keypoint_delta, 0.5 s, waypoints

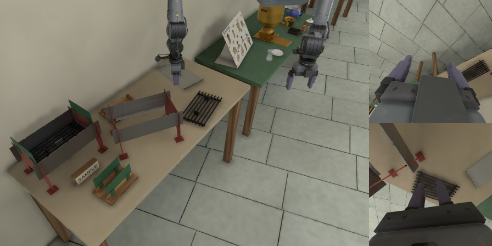R -50 954 1275, 0 100 1, -9 -1 100, 32. L 530 866 1114, 0 100 0, -99 0 -12, 94. Base. Camera 1937, 0 71 71, 100 1 0

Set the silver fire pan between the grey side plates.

R507575677476499502525500494 L500500500
